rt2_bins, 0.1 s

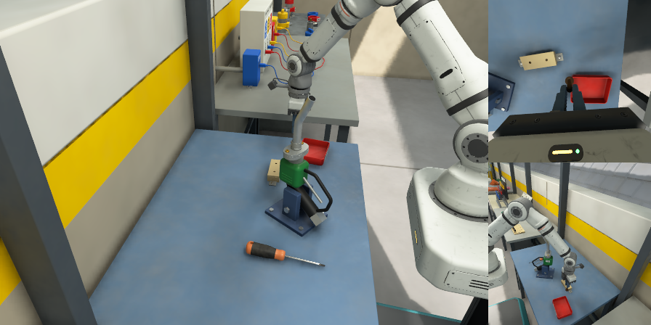R 511 -329 134, 0 0 -100, 1 -100 0, 10. Base. Camera 383 816 744, 22 -81 -55, -97 -26 0

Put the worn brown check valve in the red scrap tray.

0 115 115 127 127 128 128 238 128 128 128
